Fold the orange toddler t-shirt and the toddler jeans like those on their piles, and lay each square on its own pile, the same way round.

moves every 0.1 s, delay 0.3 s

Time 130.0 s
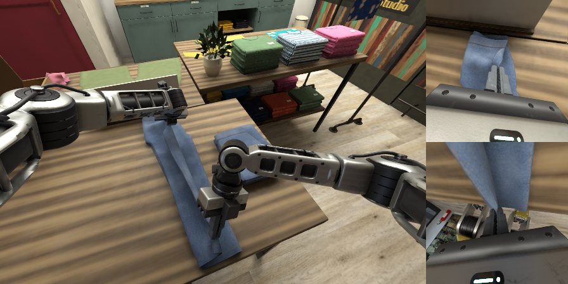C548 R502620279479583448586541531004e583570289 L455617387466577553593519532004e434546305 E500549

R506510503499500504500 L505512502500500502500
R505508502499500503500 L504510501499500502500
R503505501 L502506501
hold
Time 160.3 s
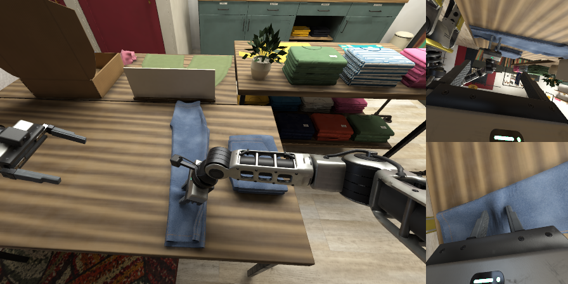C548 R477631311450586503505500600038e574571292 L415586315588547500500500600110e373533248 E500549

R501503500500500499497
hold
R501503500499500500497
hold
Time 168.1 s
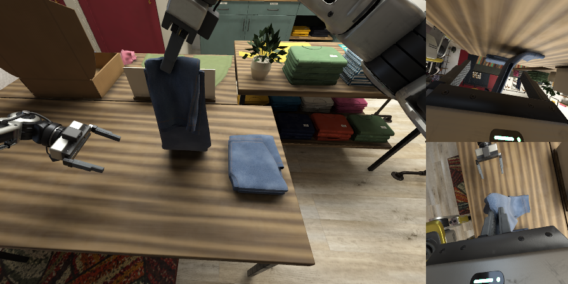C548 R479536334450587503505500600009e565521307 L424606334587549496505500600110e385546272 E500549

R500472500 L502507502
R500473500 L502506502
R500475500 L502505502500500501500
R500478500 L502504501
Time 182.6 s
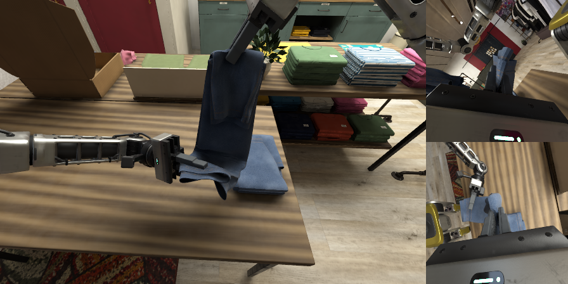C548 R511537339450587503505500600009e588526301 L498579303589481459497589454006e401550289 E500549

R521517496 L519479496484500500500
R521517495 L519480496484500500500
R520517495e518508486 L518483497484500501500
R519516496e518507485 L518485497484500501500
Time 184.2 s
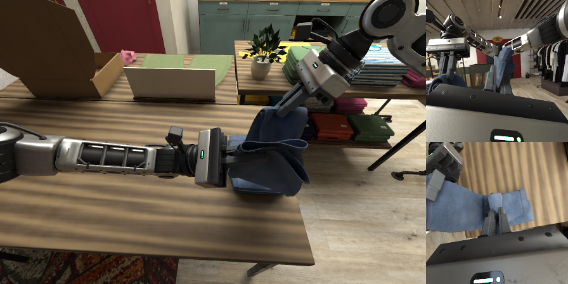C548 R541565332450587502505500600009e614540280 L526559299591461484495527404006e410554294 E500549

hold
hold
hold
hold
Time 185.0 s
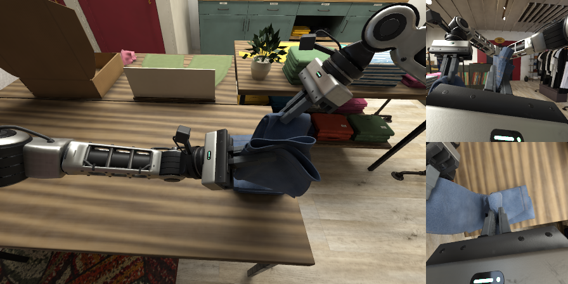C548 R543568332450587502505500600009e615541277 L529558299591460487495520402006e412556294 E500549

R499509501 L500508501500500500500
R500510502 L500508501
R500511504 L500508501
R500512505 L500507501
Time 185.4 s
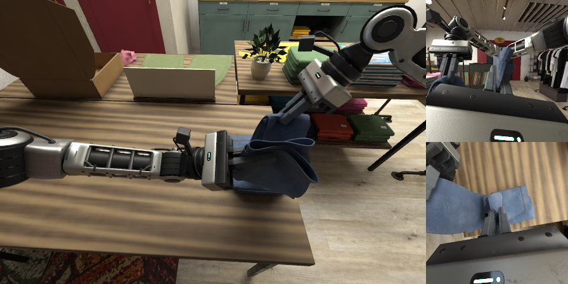C548 R543569332450587503505500600009e615542277 L529560299591460487495520402006e412557294 E500549

R500513506 L500506502
R500514507499500500500 L500504501499500500500
R500514510498500500500 L500502501
R501515512498500500500 L500501502499500500500
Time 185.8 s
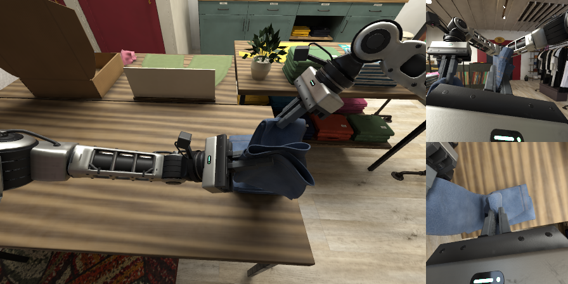C548 R543574333450587502505500600009e615544278 L529563299591460487495521402006e413558294 E500549

R501516515498500500500 L500501502499500500500
R501517517 L500501501499500500500
R501517519498500500500 L500501501498500500500
R501518519498500500500 L500501501
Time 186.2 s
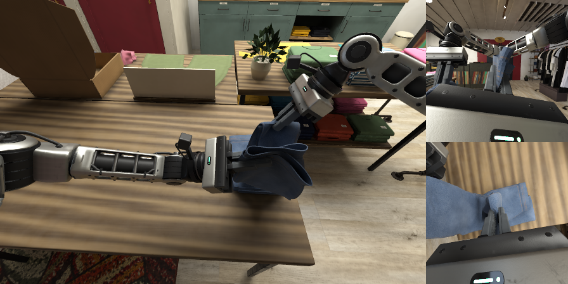C548 R543581337450587500505503600009e612546280 L529565300591460487495520402006e414559294 E500549

R501518519498500500500 L500501502
R501518517 L500501502499500500500
R501518516498501500500 L500501501498500500500
R501519515 L500501501
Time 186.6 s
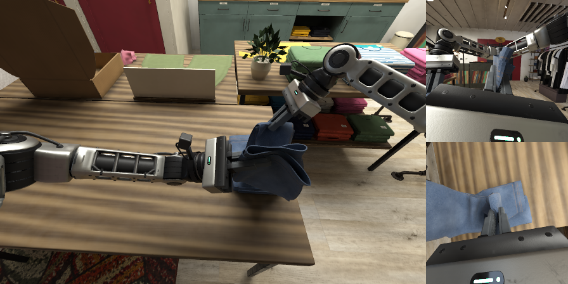C548 R544589345450586497505506600009e607549285 L529565300591460488495518402006e414559293 E500549

R501519514499500500500
R501519513498500500500 L500500502499500500500
R500518513
R500517513499500500500 L500501501499500500500
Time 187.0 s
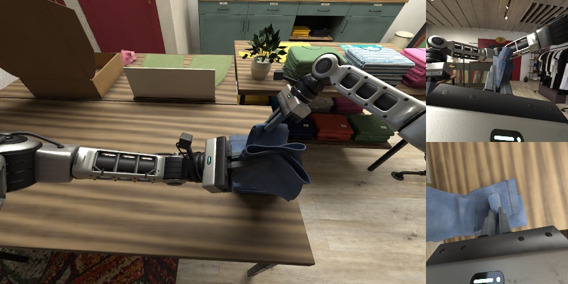C548 R544597353450586495505509599009e600552289 L529566301591460489495517402006e414559293 E500549

R501516511499500500500 L500501501
R501515510 L500501501499500500500
R500514509499500500500 L500500501
R500513508 L500500501499500500500
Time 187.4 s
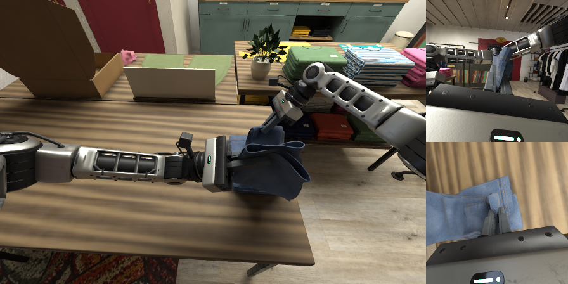C548 R544604358449586493505511599009e593554293 L529566302591460489495516401006e414559293 E500549

R500511507499501499500 L500500501
R500509506499501499500 L500500501499500500500
R500505504500500500504
hold
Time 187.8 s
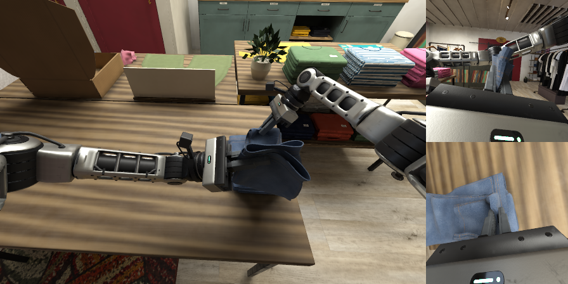C548 R544611362449586491505513599009e586554297 L529566302591460489495515401006e414559294 E500549

R500500500500500500500
hold
hold
hold
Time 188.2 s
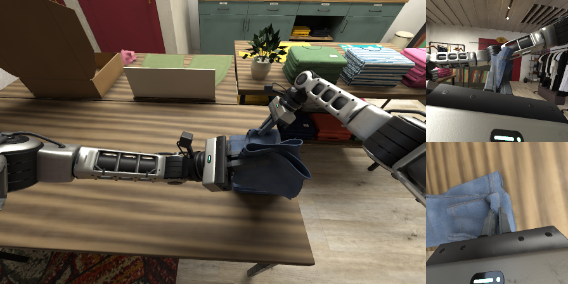C548 R544614364449586491505514599009e582554298 L529566302591460490495514401006e414559294 E500549

R500502501500500500535
R500503501
R500503501
R500503501
hold
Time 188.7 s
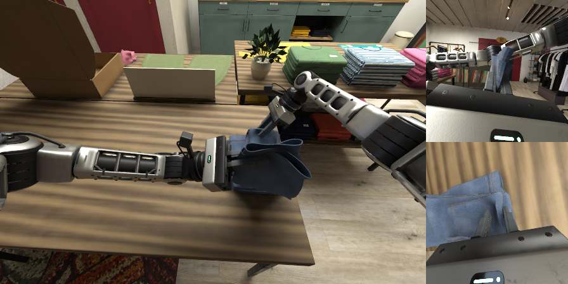C548 R544614364450586490505514599042e581554299 L529566302591460490495514401006e414559294 E500549

R500500500
hold
hold
R502494500501500500500
R505486501
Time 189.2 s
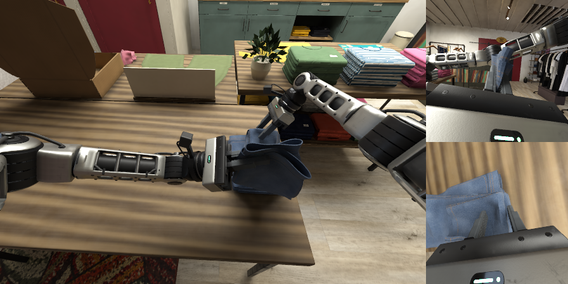C548 R544615364450586490505514599044e580554299 L529566302591460490495514401006e414559294 E500549

R508481501502500500500
R509479501502500500500
R512478499502500500500e518490496
R516478498502500500500
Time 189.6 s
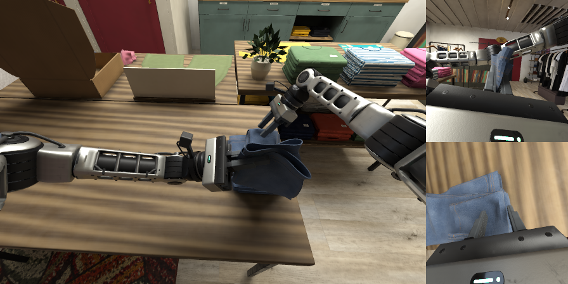C548 R546612364450586491505513599044e583554298 L529566302591460490495514401006e414559294 E500549

R521479496502500499500
R525479494503500499500
R529481490503500499500
R532483487502500498500
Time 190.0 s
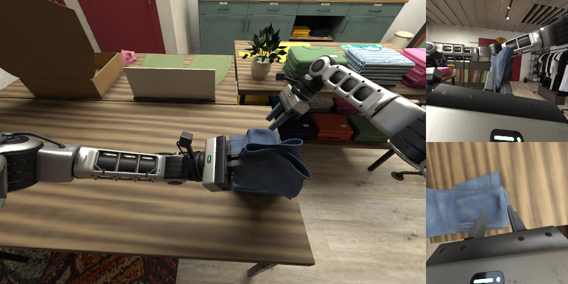C548 R552602364450587494505510599044e590550296 L529566302591460490495514401006e414559294 E500549

R531487486502500498500
R528491486502499499500
R526494483502499499500
R523496481502500498500
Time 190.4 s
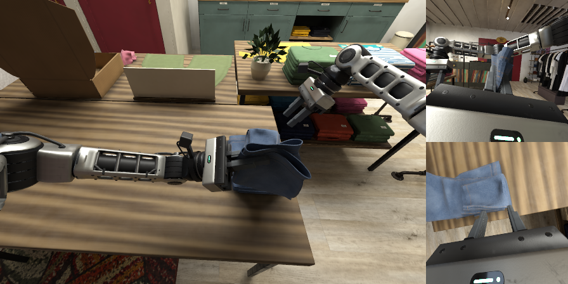C548 R565594359453588498506505600044e601547290 L529566302591460490495514401006e414559294 E500549

R520498478501500498500
R518498477501500498500e521493477
R516499477501500498500
R514499478
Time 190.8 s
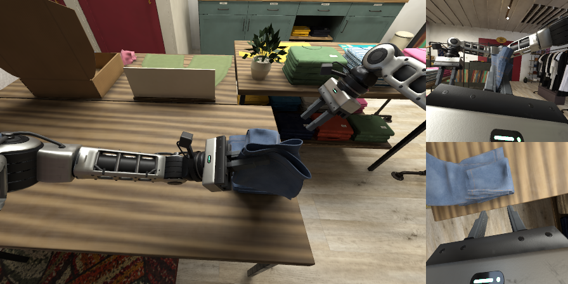C548 R576591352455589501505502600044e611546281 L529566302591460490495514401006e414559294 E500549

R511499480500500499500
R509500484500500499500
R505500491
hold
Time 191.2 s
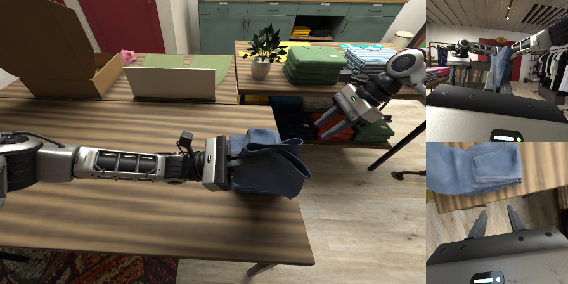C548 R582591342457590502505500600044e619544271 L529566302591460490495514401006e414559294 E500549

hold
L501500506496500500500
L501500513493500500500
L501500517492500501500
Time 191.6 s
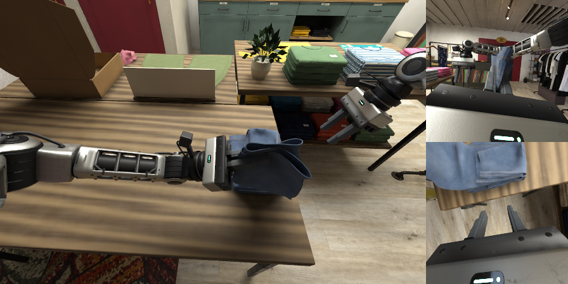C548 R584591339457590502506500600044e622543267 L529566302591460490495514401006e414559294 E500549

L501500518491500501500
L501500519490499501500e504494505
L501501520490499501500e504494505
L501502520489500502500e505496504
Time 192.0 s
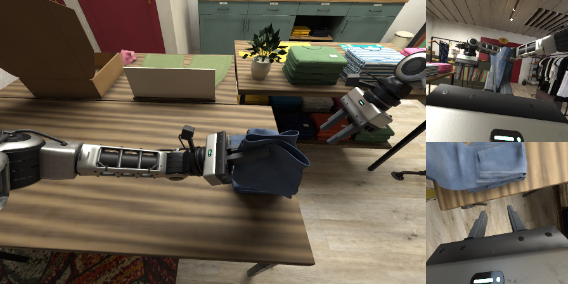C548 R584591339457590502505500600044e622543267 L529566307591460493495506400006e415559294 E500549

L501502520489500502500
L501502521488499502500
L501503521488499502500
L501503521488500502500
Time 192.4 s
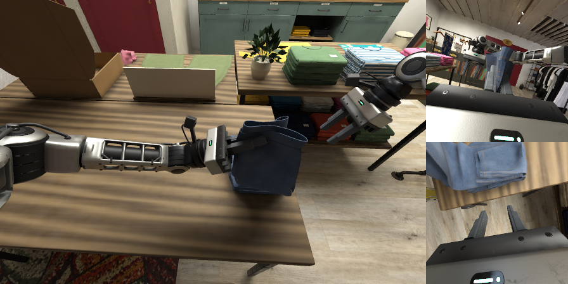C548 R584591339457590502505500600044e622543267 L530567315592461499495491401006e417557296 E500549

L501504521487500502500
L501506522487499502500
L501508522487498503500
L501510521487499503500
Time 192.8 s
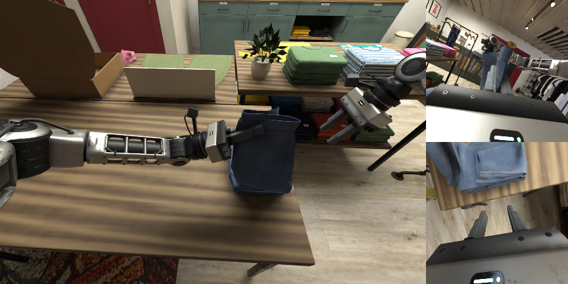C548 R584591339457590502505500600044e622543267 L530568326593465507496471404006e419555298 E500549

L501511520487499503500
L501512519487499503500
L501513519486499503500
L501514518486499503500e509496505
